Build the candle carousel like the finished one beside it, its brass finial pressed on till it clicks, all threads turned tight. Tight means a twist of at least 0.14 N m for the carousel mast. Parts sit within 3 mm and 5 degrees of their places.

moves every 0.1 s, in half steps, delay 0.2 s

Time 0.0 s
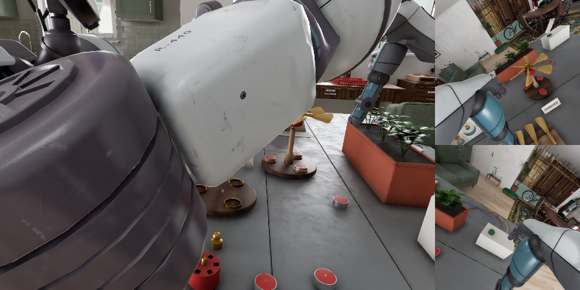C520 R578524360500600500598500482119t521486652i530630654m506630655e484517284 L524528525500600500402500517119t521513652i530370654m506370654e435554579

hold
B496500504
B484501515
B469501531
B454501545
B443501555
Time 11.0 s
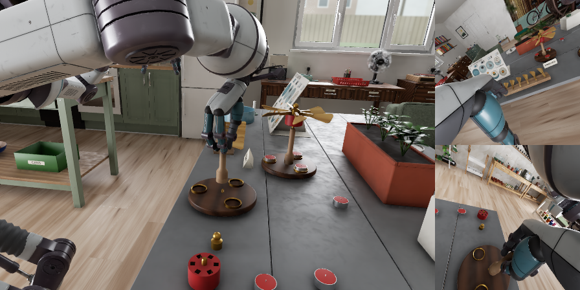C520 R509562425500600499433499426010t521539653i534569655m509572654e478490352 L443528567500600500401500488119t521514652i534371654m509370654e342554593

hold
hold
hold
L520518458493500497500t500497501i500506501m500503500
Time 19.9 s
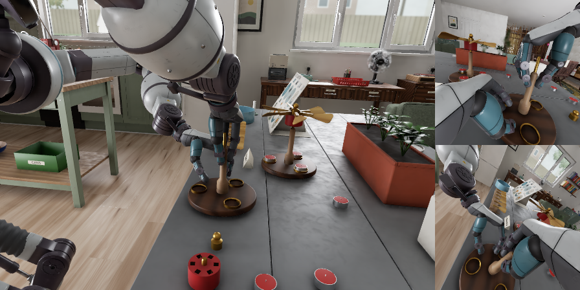C520 R509568424499600500547500588007t521541653i534568655m509570654e448462312 L501591438519571432402515489032t522467653i533416655m509415655e426517572

R506502501500544500500e503504501
R506502501499546498500e509518496 Lt485511500m500501500
R504502499499550498500e516532492 Lt485512500
R504502499499564498500e530550495
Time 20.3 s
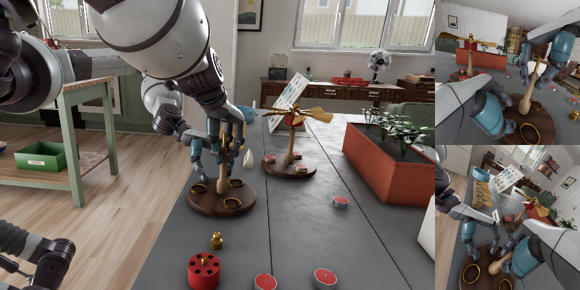C520 R509568424499600500568500573007t521541653i534568655m509570654e448462311 L502591438518571432402514489032t522467653i533416655m509414655e426517572

R506502501500580500500e545566504 Lt484512500
R504502499500592500500e556566528 Lm500501499
R504502499500600500500 Lt484513500m500501499
R504502499497604499500e556508590
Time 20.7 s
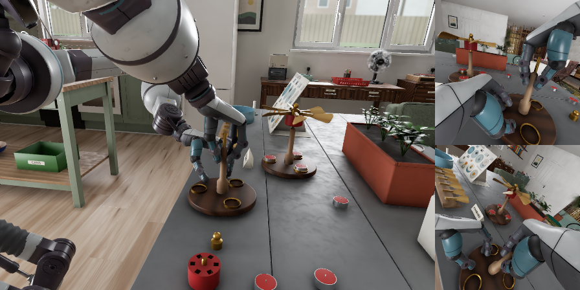C520 R509568424500600500591500541007t521541653i534568655m509570654e454472310 L502591438518571432402514489032t522468653i533416655m509415655e426517572

R506502501497608499500e566536593
R504502499497612499500
R503502498498614501500e549514604
R503502501497616502500e537494607 Lt483514499
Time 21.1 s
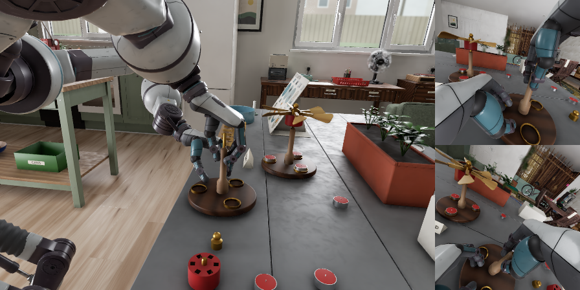C520 R509568424500600501593500464007t521541653i533568655m509569654e465479324 L502591438518571432402514489031t522467653i533416655m509416654e426517572

R501502502497616502500e526486602
R501502502497604502500e513476587
R501502502497564502500
hold
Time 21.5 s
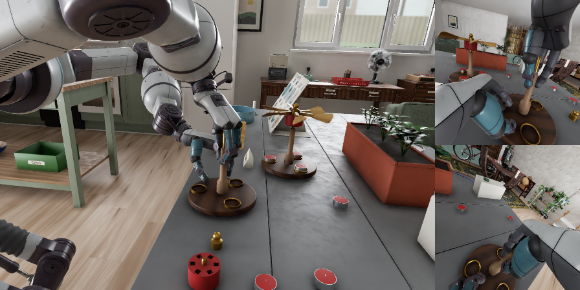C520 R509568424501600501548501412008t520540653i533568655m509569653e473481343 L502591438518571432402514489032t522468653i533416655m509416654e426517572

Lt482514499
R502502499
R503502501501500502500t503511497i499496498m499498499
R503502501501492502500t501505499i500498500m500499500
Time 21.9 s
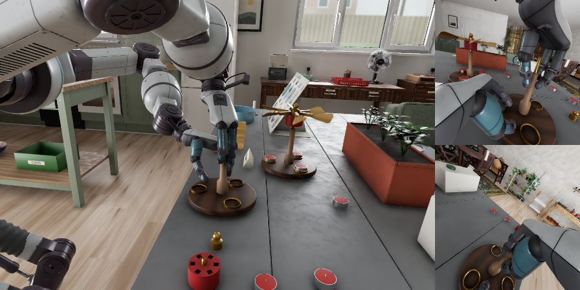C520 R509568424501600499512499401008t520541653i533568655m509569654e474479350 L502591438518571432402514489032t522468653i533416655m509416654e426517572

R502502499501480502500t500499500i500499500m501500500e495492492
R502502499501450502500i500501500m501501500
R504502499501414502500t500499500m500501500e480484447
R503502501500388500500t500499500i500501500m500501500 Lt483513500
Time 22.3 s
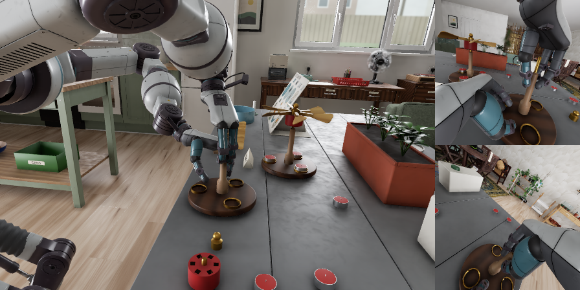C520 R509568424500600500518500402009t520540653i534569655m509570654e473478349 L502591438518571432402514489032t522469653i533416655m509416654e426517572

R503502501500380500500t500498500i500502500m500502500e471514393
R500502500502380499500t499497500i500503500m500504500e468540373
R502502499503382501500
R503500501503386501500t500501500i500504500e452542371
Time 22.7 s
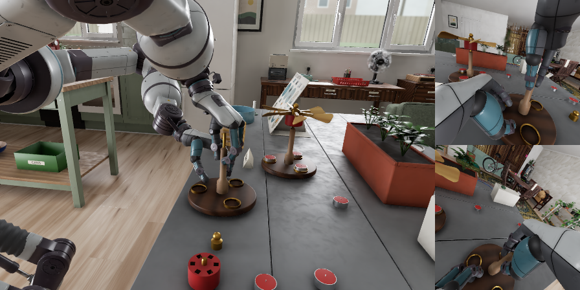C520 R509568424499600499576500436013t520538654i534570655m509572654e469477335 L502591438518571432402514489032t522468653i533416655m509416654e426517572

R503502501503390501500t501503500i500504500e448538383 Lt484513500
R503500501504398499500t501504500m500501501
R503502501504410499500i500502500e459534422
R504502499504420499500m500501500
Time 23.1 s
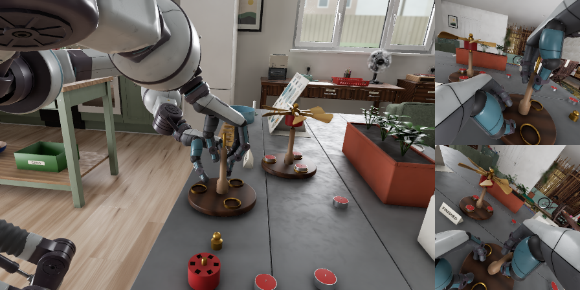C520 R509568424499600498600501509017t520537654i534574655m509575654e461485311 L502591438518571432402514489032t522468653i533416655m509416654e426517572

R503502501504424502500 Lt485514499
R503502501502428503500e485526469
R506500501504430502500t501501499
R504500502503432501500e504554483
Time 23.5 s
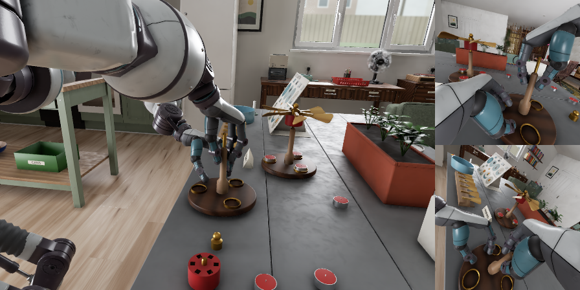C520 R509568424500600499577501563016t521539654i534576655m509576654e455491299 L502591438518571432402514489032t522468653i533416655m509416654e426517572

R504502502503430501500e516590487 Lt485513500
R503504501502428503500 Lt494505501i500502500m500501500
R504504499502428503500t500501500 Lt499494499i500505499m500504499
R504502502501424502500 Lt500486497i499508498m499507498
